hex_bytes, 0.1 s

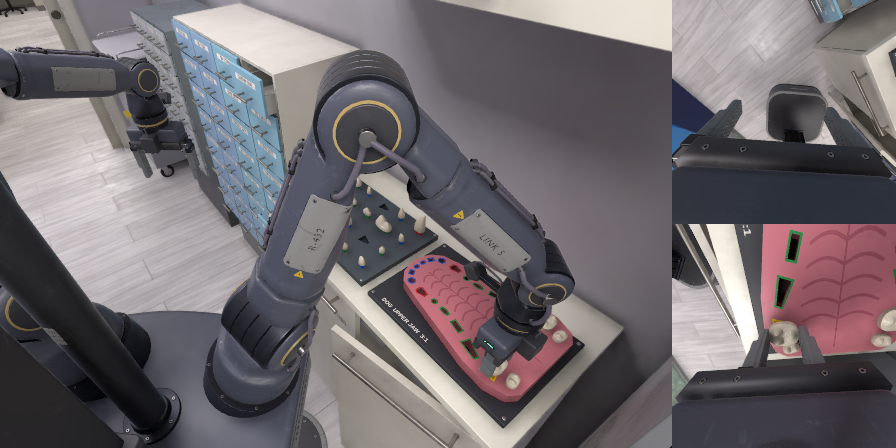R 243 609 331, 0 100 0, 81 0 59, 38. L -406 500 761, 0 100 0, 99 0 -11, 110. Base. Camera 1454, -3 66 75, 100 4 0

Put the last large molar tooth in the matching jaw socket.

805800818800800800FF3800800800800800800000800800800
